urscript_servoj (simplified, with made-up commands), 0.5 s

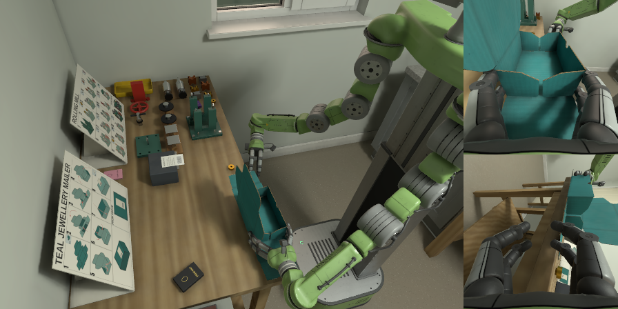R joints 44 1 29 39 109 -129 -72, 446 -245 833, 33 88 -34, 12 32 94, 32, tips 18 -24 146, 18 24 147, -18 25 147, -18 -24 146. L joints 18 9 37 26 113 -127 22, 507 97 896, -1 -96 -29, -100 1 0, 122, tips 19 69 148, 18 -69 148, -18 -69 148, -18 69 148. Torso joints 771. Base. Camera 822 594 1893, -21 -66 -72, -96 26 4
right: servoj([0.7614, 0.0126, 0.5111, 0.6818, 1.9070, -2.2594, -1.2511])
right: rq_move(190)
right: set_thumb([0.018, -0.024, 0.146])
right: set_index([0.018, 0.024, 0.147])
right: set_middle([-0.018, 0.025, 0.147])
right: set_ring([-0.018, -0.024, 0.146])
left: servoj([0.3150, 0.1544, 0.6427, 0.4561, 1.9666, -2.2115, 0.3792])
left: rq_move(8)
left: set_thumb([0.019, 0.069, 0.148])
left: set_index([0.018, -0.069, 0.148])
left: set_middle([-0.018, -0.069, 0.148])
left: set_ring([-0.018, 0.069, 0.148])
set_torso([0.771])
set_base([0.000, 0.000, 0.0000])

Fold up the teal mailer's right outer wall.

right: servoj([0.6917, -0.0743, 0.6313, 0.7490, 1.9596, -2.3365, -1.1321])
right: set_thumb([0.018, -0.025, 0.146])
right: set_middle([-0.018, 0.025, 0.146])
right: set_ring([-0.018, -0.025, 0.146])
left: servoj([0.3147, 0.1564, 0.6401, 0.4544, 1.9664, -2.2112, 0.3780])
left: rq_move(38)
left: set_thumb([0.019, 0.052, 0.152])
left: set_index([0.018, -0.045, 0.153])
left: set_middle([-0.018, -0.040, 0.153])
left: set_ring([-0.018, 0.041, 0.153])
set_base([0.000, 0.000, -0.0001])
